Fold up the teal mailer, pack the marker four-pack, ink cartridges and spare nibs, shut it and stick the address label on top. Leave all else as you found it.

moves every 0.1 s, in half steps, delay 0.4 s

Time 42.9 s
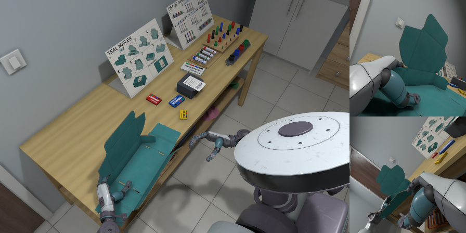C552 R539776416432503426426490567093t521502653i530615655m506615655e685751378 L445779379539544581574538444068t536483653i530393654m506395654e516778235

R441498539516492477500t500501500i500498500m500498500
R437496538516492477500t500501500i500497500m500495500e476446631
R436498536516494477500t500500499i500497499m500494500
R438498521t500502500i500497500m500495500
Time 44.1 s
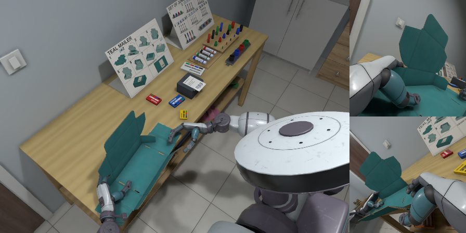C552 R510775425443531424420497559068t522513653i530601655m506601655e669740421 L445779379539545581574538444068t536483653i530393654m506395654e516778235

R454502521t500501500i500501500m500501500e462510519
R453502516t500494501e461510518
R456502511t499490501e465506519
R471508506494502491500t500494500e479486530
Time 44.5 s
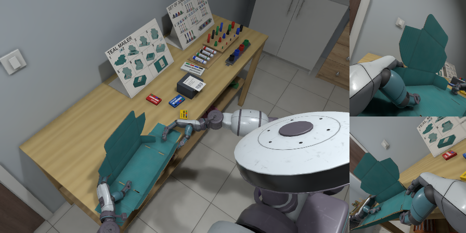C552 R502775430443530424420497559057t522519653i530595654m506597654e663742424 L445779379539545581574538444068t536483653i530393654m506395654e516778235

R486510503489502484500i500501500
R497512505486502480500
R498512503487500483500t501501500
R499510502491500488500t501502500
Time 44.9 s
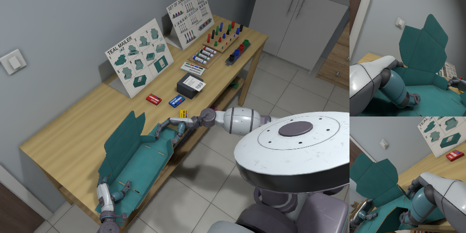C552 R494775432443530424420497559063t521515654i530598654m506599654e655744428 L445779379539544581574538444068t536483653i530393654m506395654e516778235

Rt501505500i500498500m499499500
R510510495499504497500t501508500i500496500m498498500 L505530508501504498500
R519510488499506497500 L506530509501508498500
R525510482499506497500t501507500m498496500 L506530509
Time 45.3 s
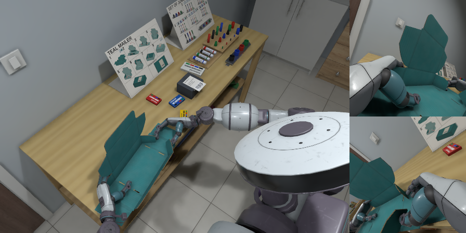C552 R493776433446530421420513559066t521513653i530599654m508600654e652736437 L445779379538545581574538444068t536483653i530393654m506395654e516778235

R525510482498506496500t501505500i500497500m498494500 L506530509502508497500
R526510481497506498500i500497500 L506530509501510498500
R524510480497506498500i500497500m498494499 L505530510501510498500
R524508480498506496500t500501500m498495499 L505530510501508498500
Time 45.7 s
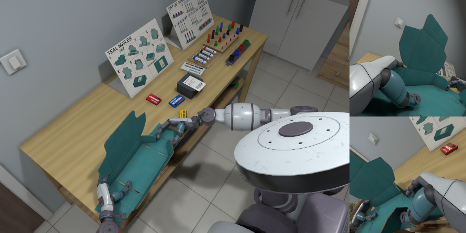C552 R495776431444531423422512562058t521519653i530595654m508601655e655735437 L446779379540545580573538443069t536483653i530393654m506395654e515778235

R521508480498506496500 L506530509501508498500
R513508489m498495500 L506530509
Rt500499500
hold
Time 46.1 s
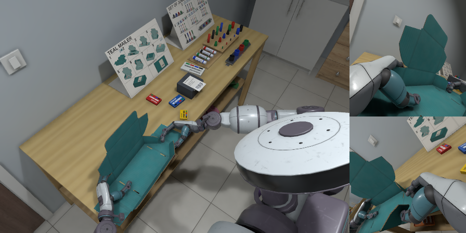C552 R500776428440530426425512565051t522523653i530592654m508598655e661732435 L446779379543545578571538440069t536484653i530393654m506395654e513778236

hold
hold
R505512496m498498500
R510514492t500497500i500504500m498501500
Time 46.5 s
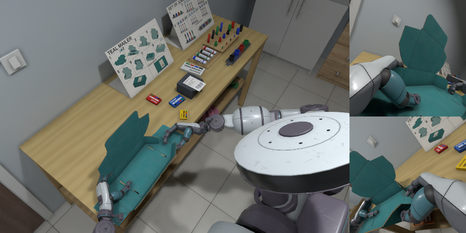C552 R503776426439530427427513567051t521523653i530592654m507596655e665729435 L446779379544545578570537439069t536484653i530393654m506395654e512777236

R518514485t500494500i500508500m498504500
R523514481t500493500i500509500m498503499
R522514483m498500499e519482500
R518514485
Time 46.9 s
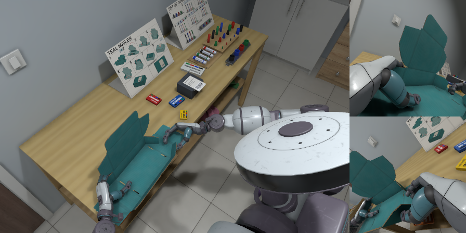C552 R503776426439530427427512567052t521522653i530592654m508597655e665729434 L446779379544545578570537439069t536484653i530393654m506395654e512777236

R511514493m497495499
Rm497494499
R503512499m496492499
hold
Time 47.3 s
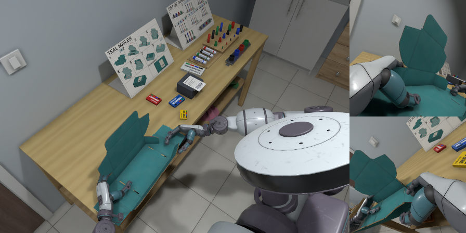C552 R507777423438530427427512567068t521515653i530601654m509606655e669728432 L446779379545545578570537439069t536484653i530393654m506395654e512777236

R503512499498500496500m495491500
R496506502505498503500
R490500508511494509500m495492499
R482496515513494513500m495493499
R475492522512496515500m497497499
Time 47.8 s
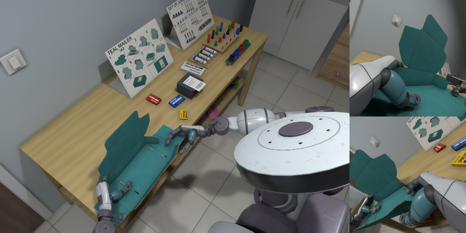C552 R508777422438530427427512567068t521515653i530601654m509605654e670728431 L446779379545545577569537438069t536484653i530393654m506395654e512777236

R465496526508498510500m501503501
R459502524503498502500m503505501
R454504514500492500500m503505501
R453506500498486499500
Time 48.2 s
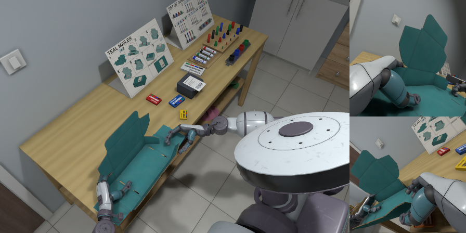C552 R506776424438531428424502565064t521515653i530601654m504596654e669736425 L446779379545545577569537438069t536484653i530393654m506395654e512777236

R457506483498482499500t501501500e450514524
R459504470501484498500
R466504467501490498500
R473504464
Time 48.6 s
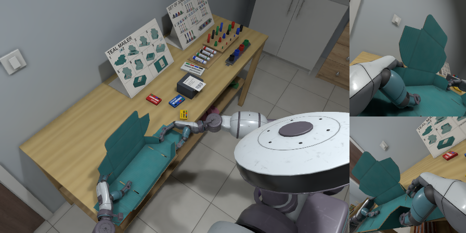C552 R499775427440531426422496562065t521514653i530599654m505600655e661743424 L446779379545545577569537438069t536484653i530393654m506395654e512777236

R475504464t501501500
R475502464
R474502465
R476504466
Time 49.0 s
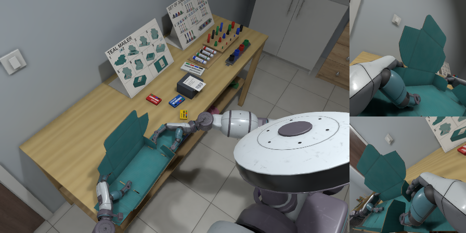C552 R491775422448531420415496553066t521514653i530601654m506601655e652746428 L446779379545545577569537438069t536484653i530393654m506395654e512777236

R476504466
R476504466t500499500
R475502468e483500508
R477502472t500498500e483498508
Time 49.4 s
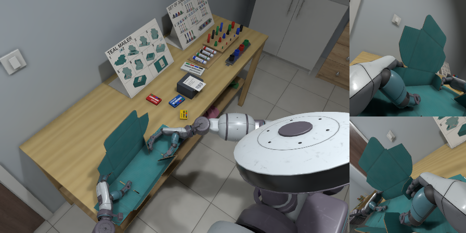C552 R486775413449531420415497553065t522516653i530601654m506601655e648747429 L446779379545545577569537438069t536484653i530393654m506395654e512777236

R485502482e490500505
Re497502501
Re500500500
R499502506
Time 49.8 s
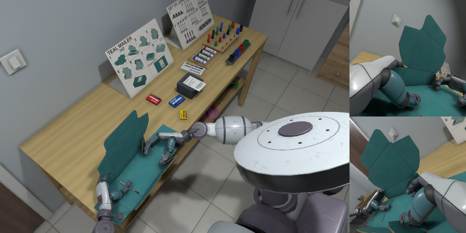C552 R482775407448531420415497553065t522516653i530601654m506601655e645748430 L446779379545545577569537438069t536484653i530393654m506395654e512777236

R509502520
R520502536e519498493
R531502552e527496491
R536502560e528496489
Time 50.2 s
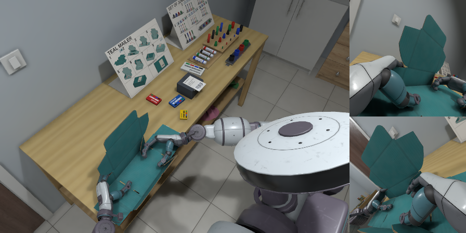C552 R481775404448531420416497553066t522515653i530601654m506601655e644747431 L446779379545545577569537438069t536484653i530393654m506395654e512777236

R537502565e527494491
R539502563t499498500e524492491
R534502559t499499500e522492495
R530500551e517494496
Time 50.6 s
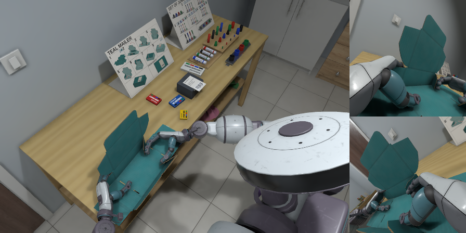C552 R485775411448531420416497553066t522515653i530601654m506601655e647747430 L446779379545545577569537438069t536484653i530393654m506395654e512777236

R516502531t500501500e510498499
Re503498499
hold
hold
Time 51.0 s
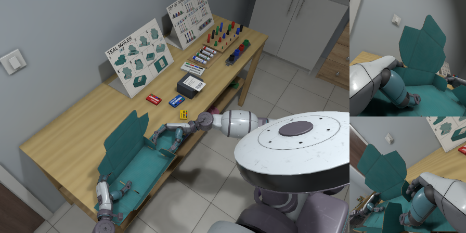C552 R493775423448531420416496553067t521514653i530601654m506601655e653745428 L446779379545545577569537438069t536484653i530393654m506395654e512777236

hold
R522504499496500502500t500499500i500502500m500502500 L512530500
R550504495494502506500 L519530495
R578508491491502511500t500495500i500505500m500505500 L525530490
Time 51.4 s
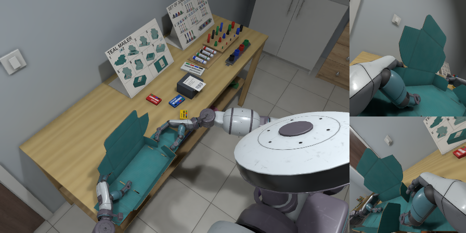C552 R495774427448531420416496553067t521514653i530601654m506601655e654745428 L446779379545545577569537438069t536484653i530393654m506395654e512777236

R595506490489504514500t500498500i500501500m500501500 L528530489
R608508489485504517500t500496500i500503500m500504500e574518402 L524530491
R614508490485502517500t500494500i500506500m500506500 L519524495
R606508492485502517500t500491500i500509500m500509500 L511524502
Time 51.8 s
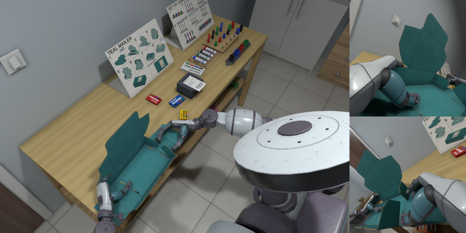C552 R500775427447528420416496554068t521514653i530603654m506602655e658745424 L447779379545545577569537438066t536481653i530393654m506395654e513777235

R592506495486502515500t500491500i500509500m500508500 L501524506
R569506495488502512500i500505500 L500524507
R546506498490500508500
R523504500m500501500
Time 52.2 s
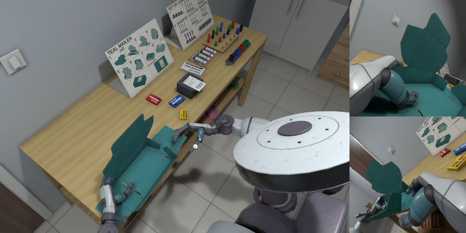C552 R522775425442516420418492557078t521509653i530607655m506607655e674748406 L450780376545544578570537438061t535475652i530392654m506395654e516777233

hold
hold
hold
R500520500e494506499 L501524506
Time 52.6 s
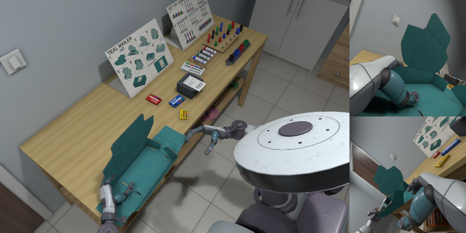C552 R537776424440505420420490560094t521500653i530615655m506615655e681750391 L450780377546543577570537438062t536477652i530393654m506395654e516777234

R500540500499502502500e486516489 L499524509
R498562499495504509500e469538470 L498526508
R497572498492506514500e454554453 L499528509
R495570497490506513500e445562440 L500528507
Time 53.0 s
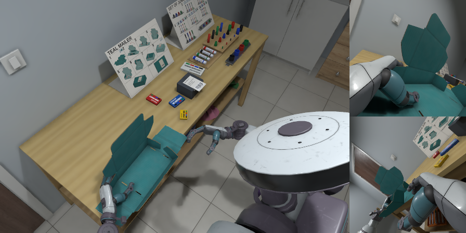C552 R538776425440503420420490559095t521500653i530615655m506615655e680751391 L450780377546543577570536438062t536477652i530393654m506395654e515777234

R493556500492506509500e443556444
R479534515
R465508530499502502500
R464480532500500500500
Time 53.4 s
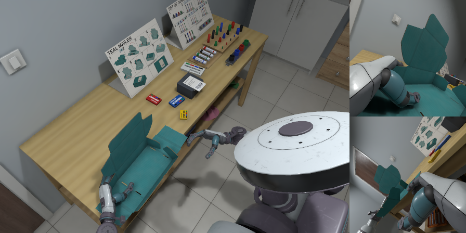C552 R538786424438497422422487562095t521500653i530615655m506615655e675757385 L449780377546544577570536438064t538480652i530395654m506395654e515777234

R471458520
R477438507510500499500
R478426498522498499500e522480525
R460408497534494502500m503506499e513478548
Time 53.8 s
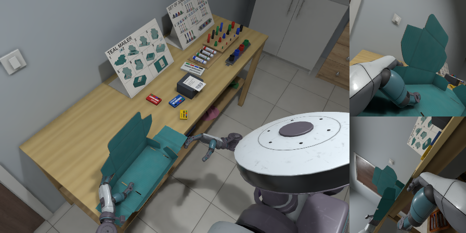C552 R534793426436491424425486564095t521500653i530615655m506615655e665766379 L449780377546544577570536438065t539480652i530395654m506395654e514777234

R443416501538490500500m503510498
R436430501537488497500m501503499
R438442497534490495500m501500500
R450464481527502498500
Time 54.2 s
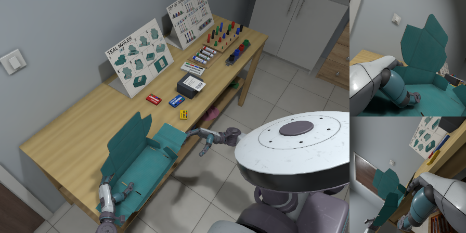C552 R531783428435496424425484564091t521500653i530615655m503608656e667764383 L449780377546544577570536438065t538480652i530395654m506395654e514777234

R463486465522514502500i501501500
R465500446524524507500e508522437
R460500438527528510500
R458498442528528508500
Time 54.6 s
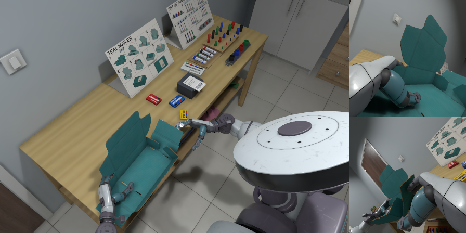C552 R517767427441519422420469552095t521500653i529615655m506616654e665759398 L449780377546544577570536438066t539481652i530395654m506395654e514777234

R457496455527526505500
R456490476524518503500
R456486492522510499500
R461484495525502494500
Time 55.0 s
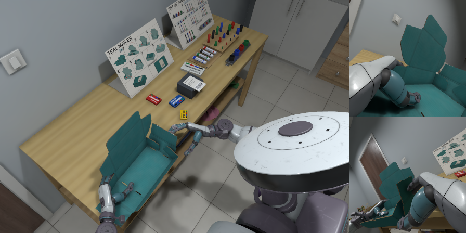C552 R510766418430528435430457557096t521500653i530616655m506616654e666762388 L449780377546544577570536438065t539481652i530395654m506395654e514777234

R469486490528496489500i499500500
R471492482527490483500t501502500e506446616
R473498479524484477500i500499500e493446615
R473502479519484469500e475472579
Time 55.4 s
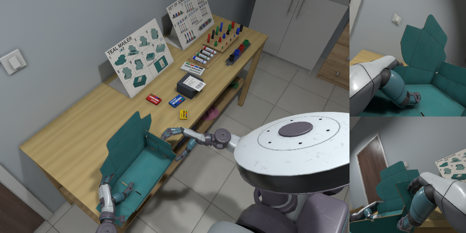C552 R501764412421536451439445557097t521499653i530616655m506616654e664766382 L449780377546544577570536438065t539480652i530395654m506395654e514777234

R474508484514488466500t501504501e462502543
R477512488511490462500m500498501e450518524
R477518491512492458500t500504501e441518527
R480518495513494456500e434512535
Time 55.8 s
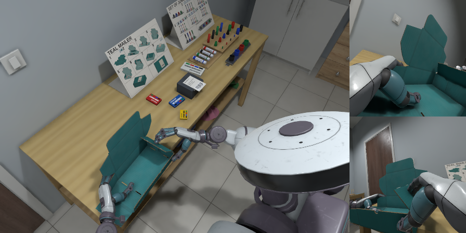C552 R496763408431556455428443540098t521498653i529616654m506617654e663755407 L449780377546544577570536438065t539481652i530395654m506395654e514777234

R482520498516496456500m499498500
R486520503517498457500m499498500
R491520506518500459500t499501500
R496520510519504462500
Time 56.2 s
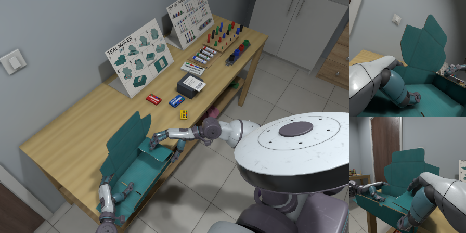C552 R493765406448574457415458531095t522500653i530615654m506617654e655758411 L449780377546544577570536438065t539480652i530395654m506395654e514777234

R499518513520506468500t499500500
R498514511515506479500
Rt498500499
hold
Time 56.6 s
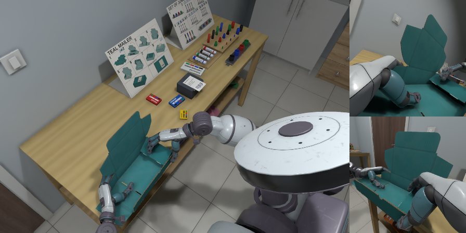C552 R492769406473590467405482526094t522502654i530615654m506616654e641758419 L449780377546544577570536438065t539480652i530395654m506395654e514777234

Rt498501500
hold
hold
R500508507501490498500
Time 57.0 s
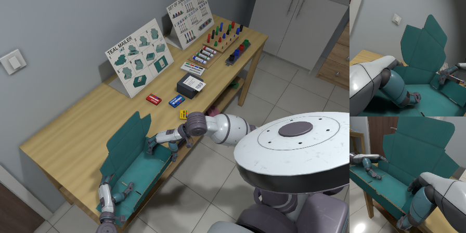C552 R492771407486597478404493529095t522500653i530615654m506616654e633759422 L449780377546544577570536438065t539480652i530395654m506395654e514777234

R502512515503476499500
R504514521504464500500
R504514521507460500500i500499500
R501512517507462500500t500501500
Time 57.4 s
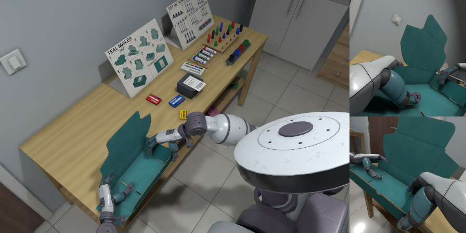C552 R492772408487597478404493528095t521500653i530615654m506615654e633759422 L449780377546544577570536438065t539480652i530395654m506395654e514777234

R498510515504466500500t501512501i500492501m500496500
R494512513504470500500t501524501i500485501m500492500
R491512511504470500500t502530499i500481500m500489499
R489512510504470500500t501515499i500491500m500493500
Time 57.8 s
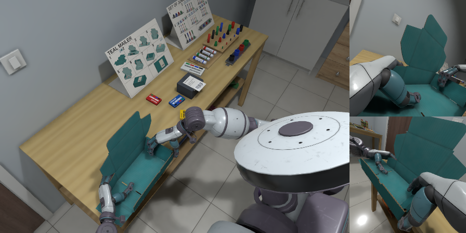C552 R494774411493598482400492499094t521501653i530615654m506615654e634750432 L449780377546544577570536438065t539480652i530395654m506395654e514777234

R490512508504470500500t500506499i500496500
R490510508504472500500t499486500i500504500m499493501
R490510508504472500500t499490500i500500499m499488500
R490508508504472500500t499493500m499488500
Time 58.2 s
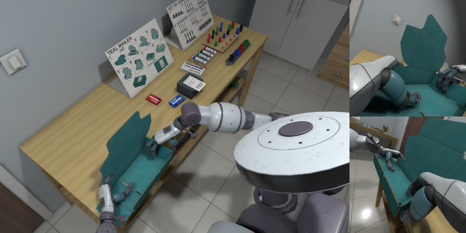C552 R493775413495599484402492480057t522525654i530598655m506608654e632747436 L449780377546544577570536438065t539480652i530395654m506395654e514777234

R490508505506472499500i500499500m500495500
R491506506506472499500t500504500i500497500m500502500
R492506505507472500500i500498500m500499500
R492504505507472500500t501511499i500493499m500495499
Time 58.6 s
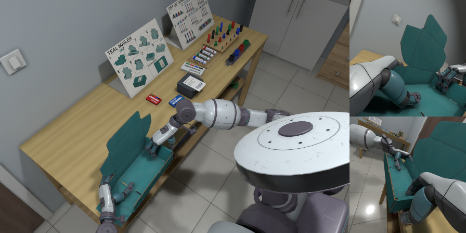C552 R491777414498599488410492457061t521517653i530598654m506599655e625744440 L449780377546544577570536438065t539480652i530395654m506395654e514777234

R492504505506472499500t501519496i500488498m500491498
R491502506506472499500t501517497
R494502506506472499500t501518496i500489498m500492498
R496500507504474500500t501505499i500496499m500496499
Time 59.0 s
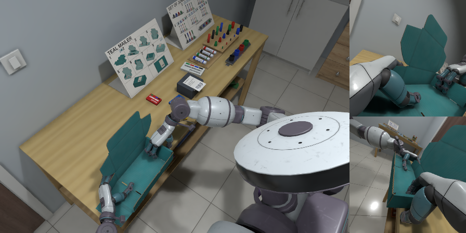C552 R490778415499600493421495439054t521522653i530594654m506598655e619743443 L449780377546544577570536438065t539480652i530395654m506395654e514777234

R498500508504478500500t501508498i500493499m500496500
R498500508504480500500m500498500
R500500507506480499500t500515496i500483497m500489499
R499498506503484499500i500482496
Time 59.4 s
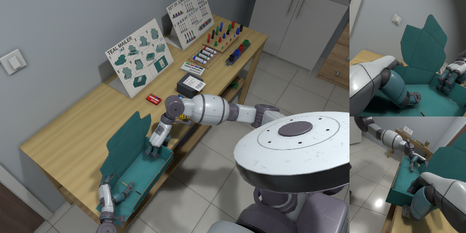C552 R489778416500600496434497425027t523540650i530584653m506590653e614742444 L449780377546544577570536438065t539480652i530395654m506395654e514777234

R500498507t500514496i500480495m500489498
R500498507t500516495i500480495m501490498
R501496506t499516495
R500494504t499516495i499483495m500493499
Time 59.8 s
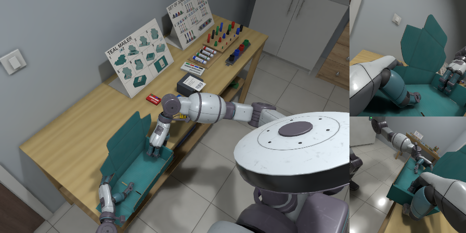C552 R489777417500600500446499416022t524543650i530585654m506586653e610741446 L449780377546544577570536438065t539480652i530395654m506395654e514777234

R498492503t499516494i499485495m500494499
R497494501t499515495i500486496
R496496500t499515495m500494499
Rt499516494i500487496
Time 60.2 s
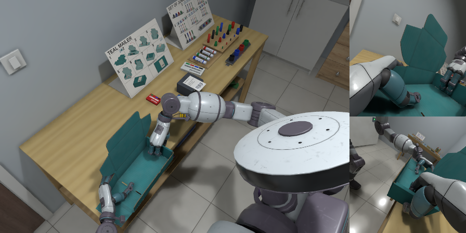C552 R489776418500600500447500415009t524547650i530576653m506578652e610740446 L449780377546543577570536438065t539480652i530395654m506395654e515777234

R497496501t499518493i499486495m500493498
Rt499519493i499486495
Ri500485495
Rm501493498
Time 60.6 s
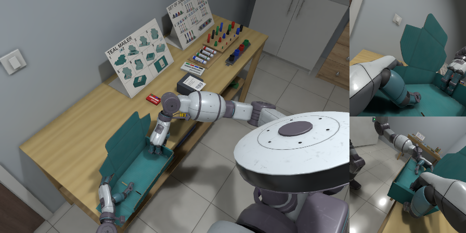C552 R489775418500600500447500415004t524549650i530573653m506574653e610740446 L449780377546543578570536439065t539480652i530395654m506395654e515777235

hold
Rm500492497
Rt499510497i499493498m500497499
Rt500501500i500501500m500501500
Rt500500499
Rt500500499m500501499
Rt500500499i500501499m500501499
Rt500499500i500501500m500502500
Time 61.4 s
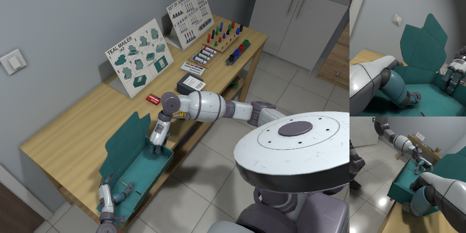C552 R489775417500600500447500415004t523548651i530572654m506573653e610740446 L449780377546543578570536439065t540480652i530395654m506395654e515778235

Rt500495500i500506500m500505500
Rt499489501i500508501m500507501
Rt498489502
hold
